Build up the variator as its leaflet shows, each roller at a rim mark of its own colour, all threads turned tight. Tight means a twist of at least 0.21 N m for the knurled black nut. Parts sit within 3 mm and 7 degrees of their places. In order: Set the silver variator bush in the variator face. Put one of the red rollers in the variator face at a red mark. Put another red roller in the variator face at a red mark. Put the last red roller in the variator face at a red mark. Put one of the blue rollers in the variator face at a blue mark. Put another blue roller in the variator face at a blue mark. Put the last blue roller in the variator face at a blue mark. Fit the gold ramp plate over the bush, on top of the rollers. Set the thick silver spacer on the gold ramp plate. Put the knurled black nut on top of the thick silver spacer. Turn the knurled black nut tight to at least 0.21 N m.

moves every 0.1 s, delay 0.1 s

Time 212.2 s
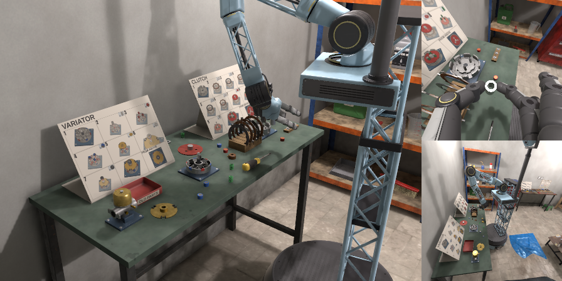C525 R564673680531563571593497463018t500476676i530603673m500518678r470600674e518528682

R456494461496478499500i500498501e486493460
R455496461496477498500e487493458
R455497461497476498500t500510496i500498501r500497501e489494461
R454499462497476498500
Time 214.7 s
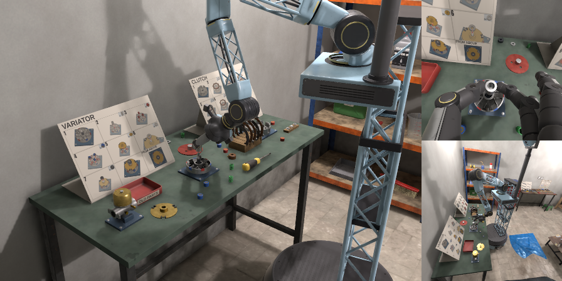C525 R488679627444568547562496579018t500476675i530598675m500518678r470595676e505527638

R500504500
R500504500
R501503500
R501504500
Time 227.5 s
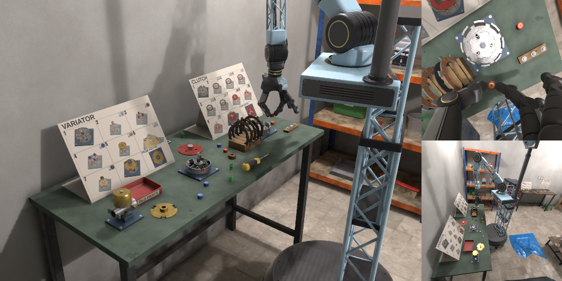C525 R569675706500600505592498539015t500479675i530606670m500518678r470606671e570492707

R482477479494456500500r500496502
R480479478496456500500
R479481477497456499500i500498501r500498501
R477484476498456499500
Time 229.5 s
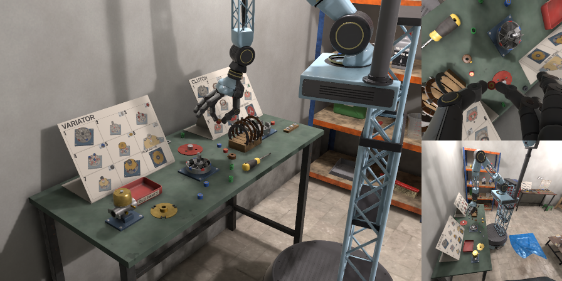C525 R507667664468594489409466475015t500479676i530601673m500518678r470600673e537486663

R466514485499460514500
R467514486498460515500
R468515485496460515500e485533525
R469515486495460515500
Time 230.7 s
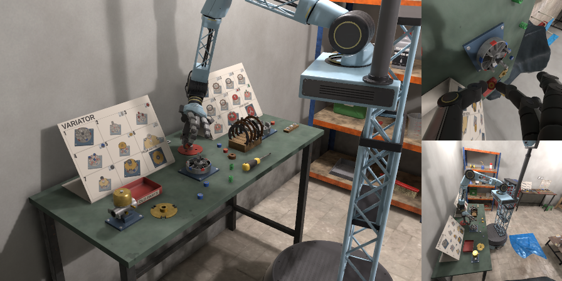C525 R476685641492556418555434449015t500479676i530600673m500518678r470601673e517534684

R497521482483476516500
R500521486487484511500
R501519490491491507500
R501512496495496503500
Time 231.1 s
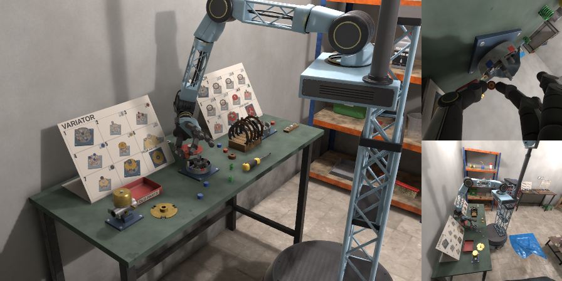C525 R475693635509538408578440483015t500479676i530600673m500518678r470601673e513559687

R500505499t500504499i500501500m500495498r500501500
Rt500503499i500505498m500496498r500505498
Ri500506497r500506497
Ri500506496r500506496
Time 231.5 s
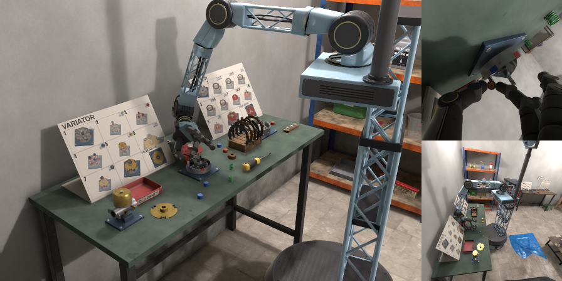C525 R476695634511535407579441487015t500479676i530604672m500518678r470604672e512565687

R500501500i500505497r500505497
R501502500500500501500
R501503499500500502500
R501503500
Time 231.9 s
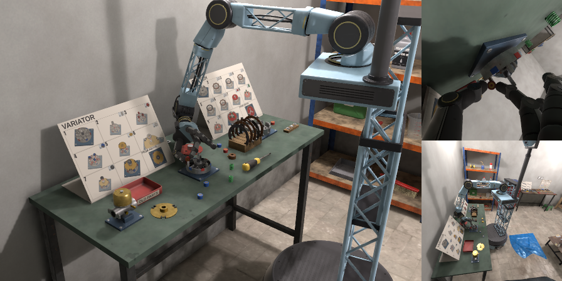C525 R476696634511535407580441487016t500479676i530609669m500518678r470610669e512565687

R501503500500499501500
R501503500
hold
hold
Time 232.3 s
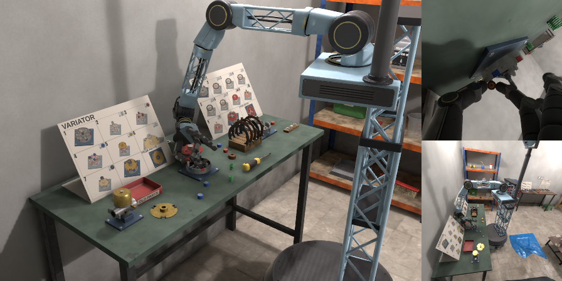C525 R476697634511536407581442487015t500479676i530610669m500518678r470610668e512566687

hold
Rt500502499m500498499
Rt500501500m500499500
Rt500499500m500501500
hold
Rt500498500m500501500
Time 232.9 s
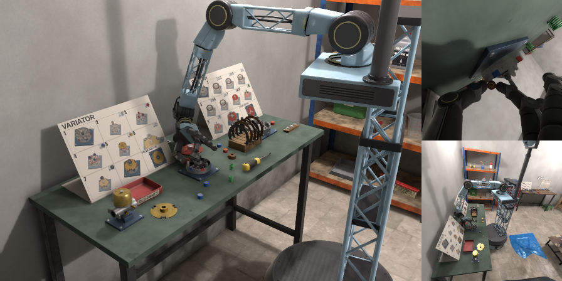C525 R476697634511536407581442487017t500479676i530610669m500519678r470610668e512566687

Rm500501500
Rt500495500m500505500
Rt500493500i500507495m500507500r500507495
Ri500511492r500511492
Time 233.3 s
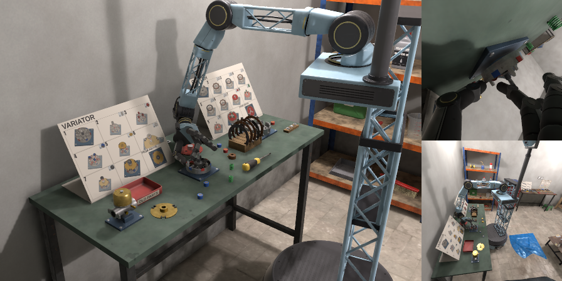C525 R476697634511536407581442487021t500477676i530610669m500520678r470610668e512566687

Ri500512491m500504500r500512491
Ri500509493r500508493
Rr500505496
Ri500503497r500503497
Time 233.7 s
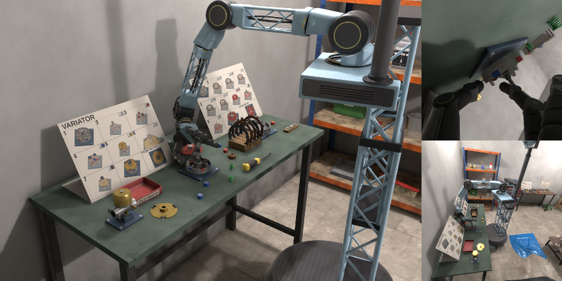C525 R476697634511536407581442487033t500471676i530623659m500527678r470622659e512566687

hold
hold
R500492502502501500500t500501500i500503497m500499500e503488504
R500483505504503499500
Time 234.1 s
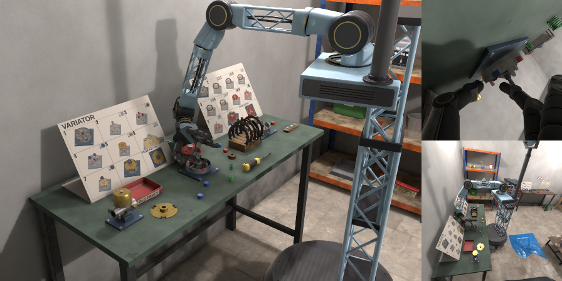C525 R476697634511536407581442487033t500471676i530621660m500527678r470624657e512566687

R499474512509508496500
R500472519514512491500
R503472529518518487500
R508475537518523484500
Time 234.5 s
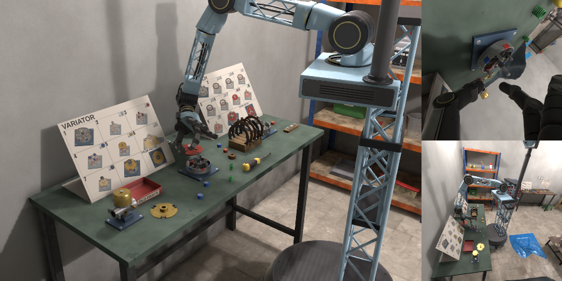C525 R476687640503548412573439469031t500471676i530622660m500526678r470624657e514550687

R514478544514527483500i500504496
R520482546508528484500
R526486547501528485500
R530488547496527486500i500503497e526483528
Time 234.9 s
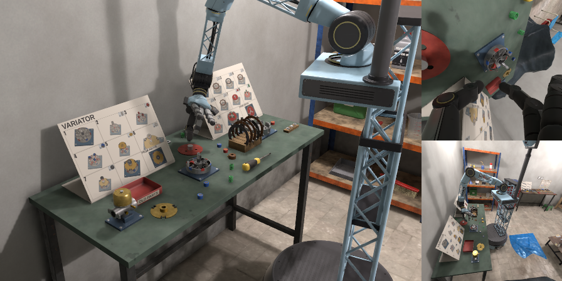C525 R482680657485564424539434436031t500471676i530622660m500526678r470624657e521528686

R533490548493526487500e528490533
R535491547492525488500e529494534
R536493546490525489500
R536494545490525489500i500503497
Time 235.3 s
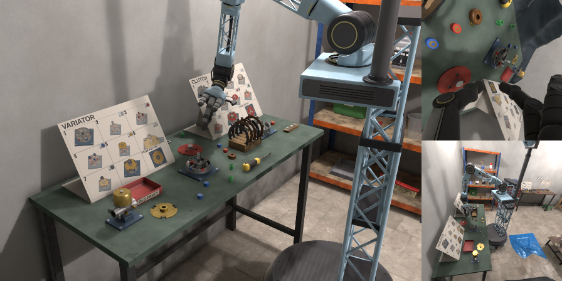C525 R495675676468561427502424435031t500471676i530621660m500526678r470624657e532522698

R537496545490525489500
R537496545491524489500
R537498545491525488500i500503497
R537498544491525487500
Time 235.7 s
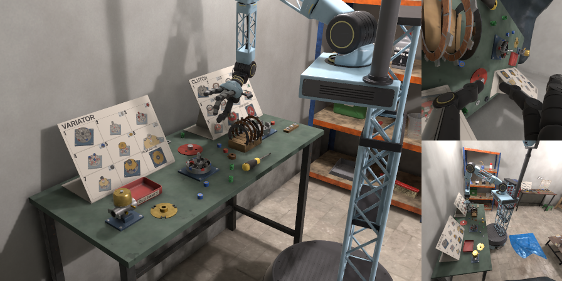C525 R509673695453558433469418451031t500471676i530620661m500526678r470624657e544522710

R537500543491526487500i500503497
R537500542491526487500i500503497
R538502541490526487500i500506494
R538503540489527487500
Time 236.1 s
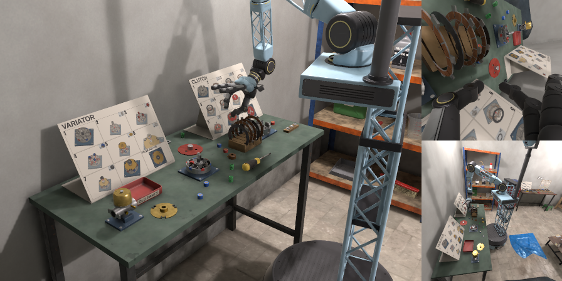C525 R524673712441559445441422479031t500471676i530618663m500526678r470624657e554522718

R539504538489528487500i500507494
R540504536488528487500
R541505534488529488500i500503497
R541506532487530489500i500503497
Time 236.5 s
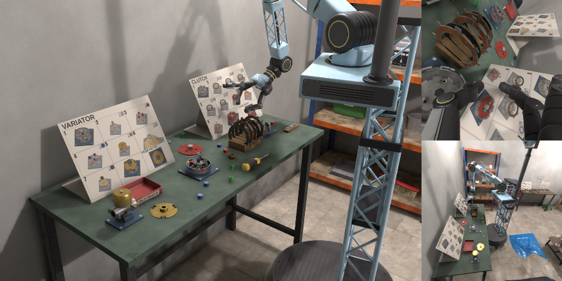C525 R538675726434563458427432513031t500471676i530622660m500526678r470624657e563522725

R541508530486531490500
R540509528485531491500i500505496
R539511525485532492500
R538513523484533492500
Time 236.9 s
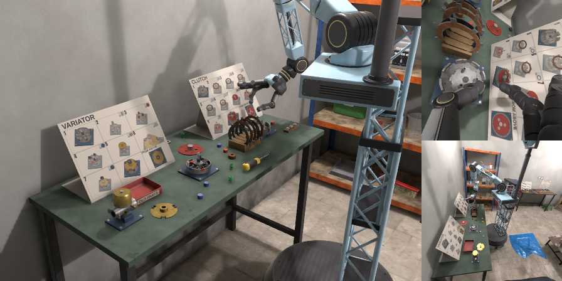C525 R556678740428566477437453561031t500471676i530623659m500526678r470624657e573524731

R537516519483535493500i500501499
R535518516483536493500
R531521512483536494500
R527523509484536495500
